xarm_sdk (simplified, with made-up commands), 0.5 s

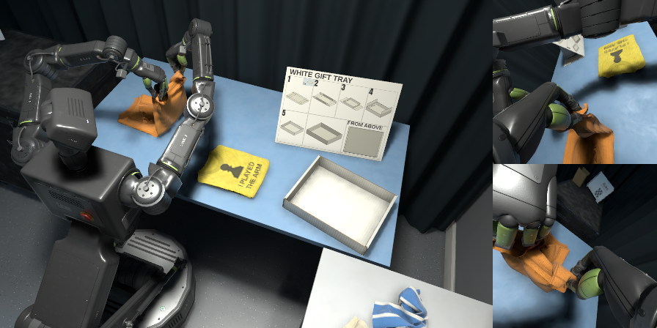R 575 -31 1008, -1 -1 -100, 1 100 -1, 0, tips 17 35 124, 22 50 125, 4 45 125, -12 47 121, -27 49 109. L 423 -26 1008, 0 1 -100, -50 87 1, 0, tips 16 -40 125, 22 -52 126, 9 -52 126, -13 -48 121, -27 -49 109. Base. Camera -430 -689 1892, 59 22 -78, 36 -93 1
right.set_servo_cartesian([575.0, -30.7, 1007.9, -179.4, -0.5, 179.2])
right.set_gripper_position(0)
right.move_thumb(16.6, 34.7, 123.7)
right.move_index(21.7, 49.6, 125.5)
right.move_middle(4.4, 44.7, 124.6)
right.move_ring(-12.4, 47.0, 121.4)
right.move_little(-27.5, 48.7, 109.0)
left.set_servo_cartesian([422.6, -26.5, 1008.0, 179.7, 0.0, -149.9])
left.set_gripper_position(0)
left.move_thumb(15.7, -39.6, 125.1)
left.move_index(22.3, -52.1, 126.0)
left.move_middle(8.6, -52.4, 126.2)
left.move_ring(-13.0, -47.7, 121.4)
left.move_little(-27.3, -48.9, 109.3)
base.move(0.0, 0.0, 0.0)

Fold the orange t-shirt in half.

right.set_servo_cartesian([574.5, 14.2, 999.5, -179.7, -0.4, 176.0])
right.move_thumb(20.1, 69.2, 106.8)
right.move_index(17.8, 27.9, 114.8)
right.move_middle(5.2, 37.2, 119.7)
right.move_ring(-12.4, 46.9, 121.4)
right.move_little(-27.5, 48.6, 109.0)
left.set_servo_cartesian([422.1, 20.9, 999.9, 180.3, 0.1, -147.2])
left.move_thumb(20.4, -77.8, 103.7)
left.move_index(18.8, -31.3, 115.7)
left.move_middle(5.2, -40.2, 119.4)
left.move_ring(-12.9, -47.0, 121.1)
left.move_little(-27.4, -48.8, 109.3)
